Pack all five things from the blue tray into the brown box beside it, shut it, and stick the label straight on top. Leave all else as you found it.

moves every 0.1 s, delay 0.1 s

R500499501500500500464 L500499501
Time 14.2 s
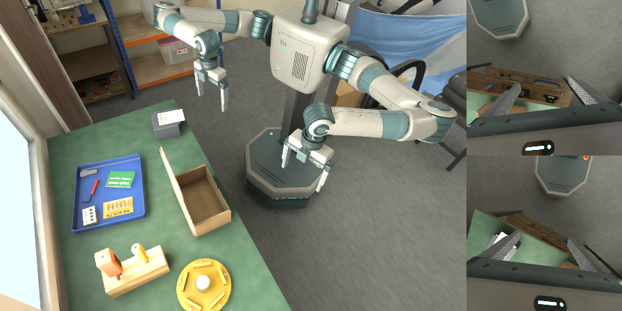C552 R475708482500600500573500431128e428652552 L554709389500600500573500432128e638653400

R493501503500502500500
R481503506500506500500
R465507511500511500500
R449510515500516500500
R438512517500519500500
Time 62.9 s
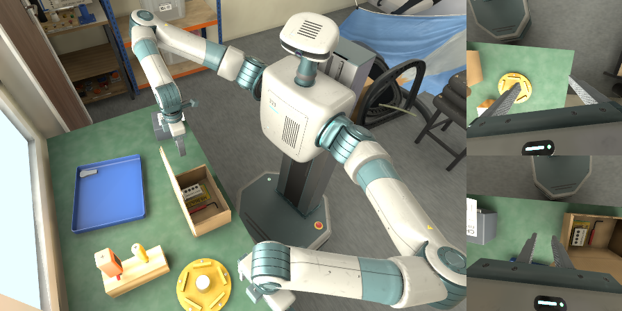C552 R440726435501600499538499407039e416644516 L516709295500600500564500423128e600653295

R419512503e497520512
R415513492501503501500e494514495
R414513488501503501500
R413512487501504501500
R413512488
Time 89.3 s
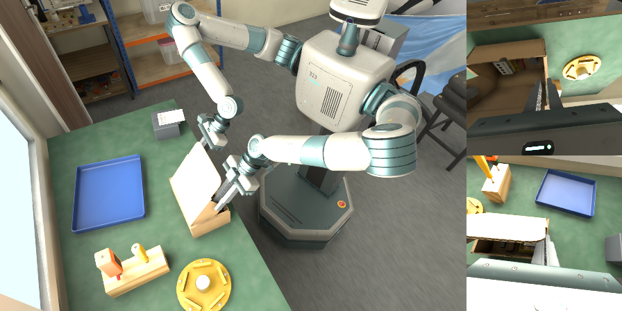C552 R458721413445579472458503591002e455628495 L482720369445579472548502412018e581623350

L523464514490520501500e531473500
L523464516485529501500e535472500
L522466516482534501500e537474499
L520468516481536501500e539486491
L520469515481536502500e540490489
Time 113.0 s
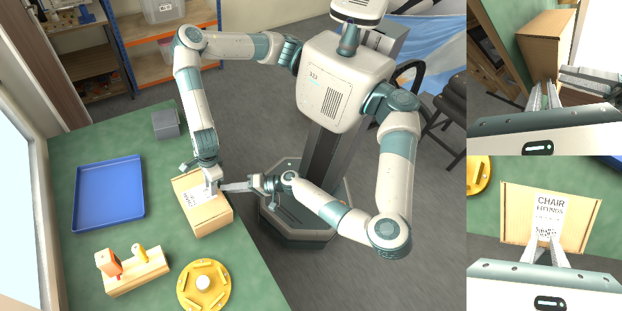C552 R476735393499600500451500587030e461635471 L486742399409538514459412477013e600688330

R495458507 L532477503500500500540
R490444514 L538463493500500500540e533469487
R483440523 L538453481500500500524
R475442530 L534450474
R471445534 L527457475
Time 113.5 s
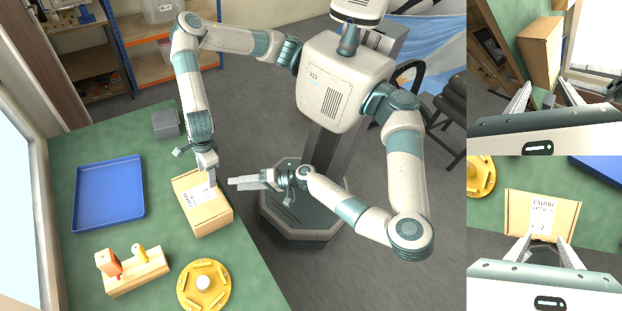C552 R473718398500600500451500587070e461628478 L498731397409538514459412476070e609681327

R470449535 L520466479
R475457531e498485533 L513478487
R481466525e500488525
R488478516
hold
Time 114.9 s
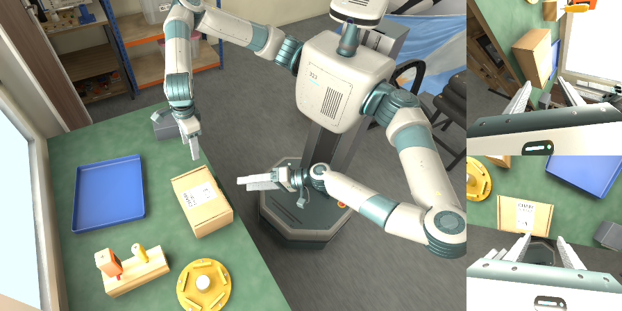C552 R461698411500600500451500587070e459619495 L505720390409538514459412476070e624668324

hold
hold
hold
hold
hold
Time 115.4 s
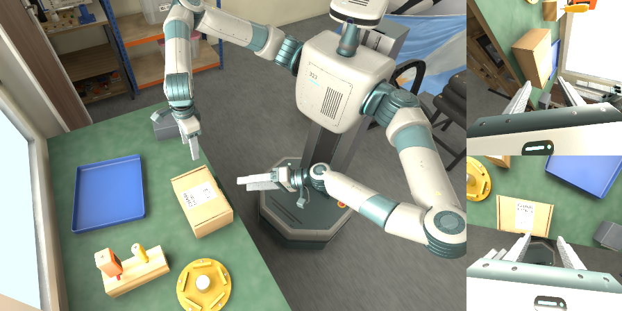C552 R461699411500600500451500587070e459619495 L505720390409538514459412476070e624668324

hold
hold
hold
hold
hold
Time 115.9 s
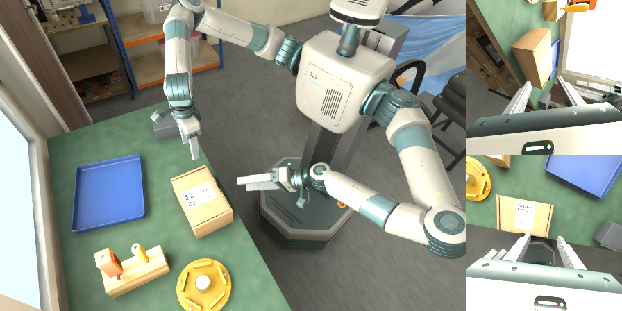C552 R461699411500600500451500587070e459619495 L505720390409538514459412476070e624668324

done
